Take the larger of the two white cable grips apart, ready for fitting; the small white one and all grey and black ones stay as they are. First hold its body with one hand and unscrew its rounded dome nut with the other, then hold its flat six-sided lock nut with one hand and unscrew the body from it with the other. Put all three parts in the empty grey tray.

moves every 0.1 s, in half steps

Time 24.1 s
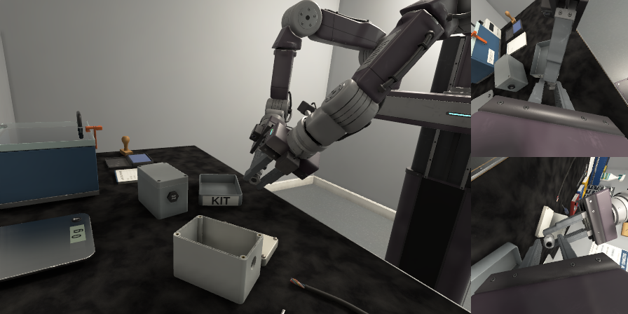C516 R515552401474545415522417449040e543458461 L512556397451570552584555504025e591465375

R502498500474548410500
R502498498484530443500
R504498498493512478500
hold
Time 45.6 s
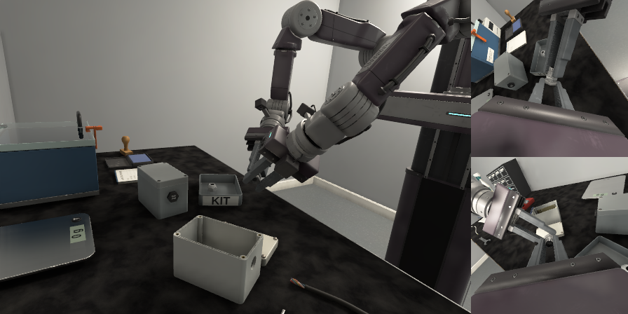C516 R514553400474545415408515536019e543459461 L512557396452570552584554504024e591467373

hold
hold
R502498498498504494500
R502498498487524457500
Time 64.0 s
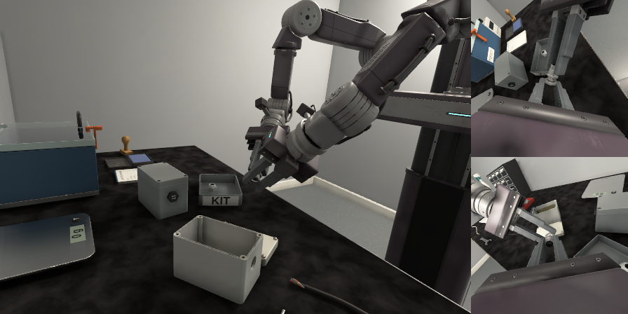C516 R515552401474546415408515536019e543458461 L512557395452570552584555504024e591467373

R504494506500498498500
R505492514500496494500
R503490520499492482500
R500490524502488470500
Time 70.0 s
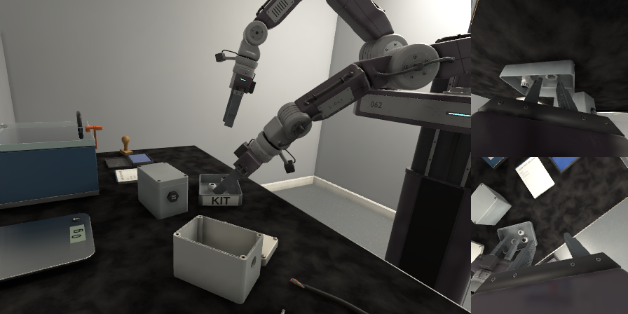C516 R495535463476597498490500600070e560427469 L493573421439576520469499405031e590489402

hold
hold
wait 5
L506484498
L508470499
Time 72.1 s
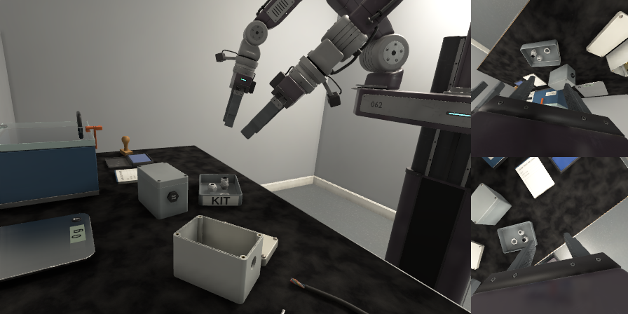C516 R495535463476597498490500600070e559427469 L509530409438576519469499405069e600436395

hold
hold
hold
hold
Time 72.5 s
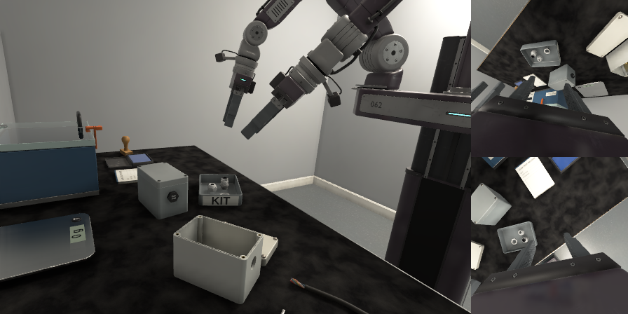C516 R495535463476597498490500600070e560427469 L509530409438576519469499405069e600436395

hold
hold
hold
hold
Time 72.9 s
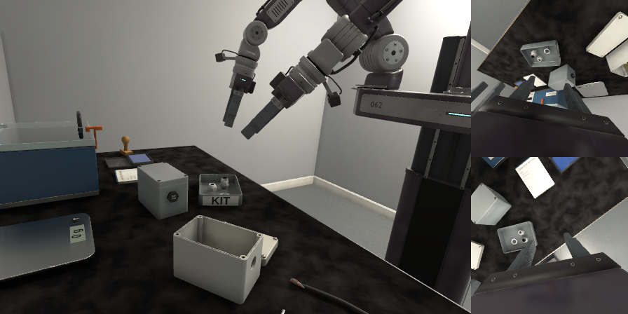C516 R495535463476597498490500600070e560427469 L509530409438576519469499405069e600436395

done
